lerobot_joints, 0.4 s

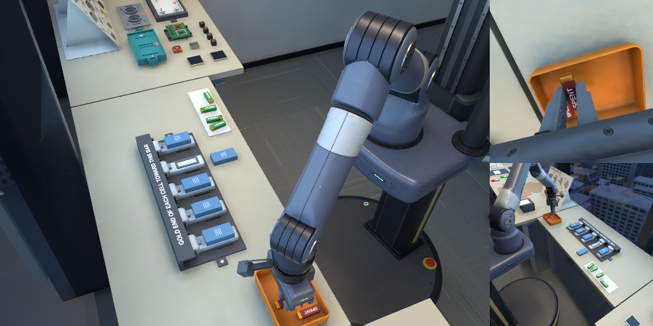R joints -23 58 73 0 50 35, 543 208 58, -1 0 -100, -20 -98 1, 15. Torso joints 530. Base. Camera 863 532 933, -38 -57 -73, -83 55 0
{"j1.pos": -23.2, "j2.pos": 57.8, "j3.pos": 73.0, "j4.pos": 0.0, "j5.pos": 49.7, "j6.pos": 34.8, "grip.pos": 14, "t1.pos": 529.6, "forward.pos": 0.0, "left.pos": 0.0, "turn_left.pos": 0.0}

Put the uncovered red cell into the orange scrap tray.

{"j1.pos": -23.6, "j2.pos": 61.1, "j3.pos": 73.1, "j4.pos": -0.6, "j5.pos": 46.0, "j6.pos": 36.2, "grip.pos": 9, "t1.pos": 529.6, "forward.pos": 0.1, "left.pos": 0.1, "turn_left.pos": 0.0}
